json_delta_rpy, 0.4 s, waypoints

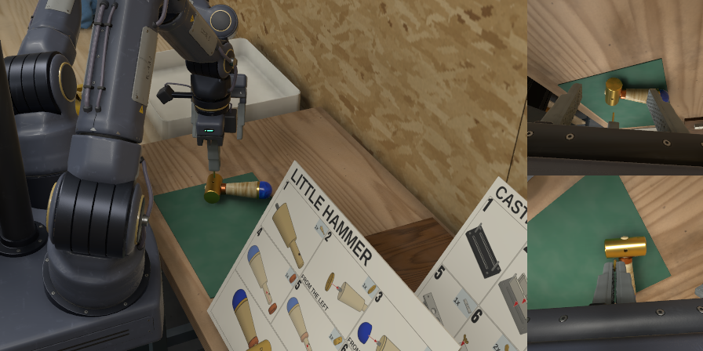R 356 116 90, 2 -1 -100, 46 89 0, 3. L 405 221 88, -23 -45 -86, 89 -46 0, 80. Base. Camera -95 -1051 917, 36 75 -56, 91 -42 2

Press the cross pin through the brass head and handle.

{"right": {"position": {"x": 3.9, "y": 15.3, "z": -14.8}, "rotation": {"roll": 0.3, "pitch": 0.6, "yaw": 0.0}, "grip": 0.00}, "left": {"position": {"x": 0.0, "y": 0.3, "z": -0.1}}}
